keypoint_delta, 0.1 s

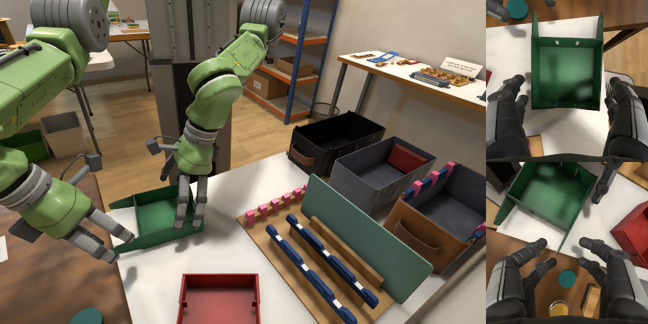R -209 388 273, 39 91 18, 78 -22 -59, 49, tips 18 -38 147, 18 27 147, -18 26 147, -18 -25 147. L -117 400 390, -31 94 -13, -41 -1 91, 126, tips 18 74 147, 18 -74 146, -18 -74 146, -18 74 146. Base. Camera 455, 3 60 80, 100 -5 0

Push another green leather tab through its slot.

R500500501518495485482505512t500513500i500487500m500487500r500512500 L496509499499501499499500499t500500500i500500500m500500500r500500500 B500500500
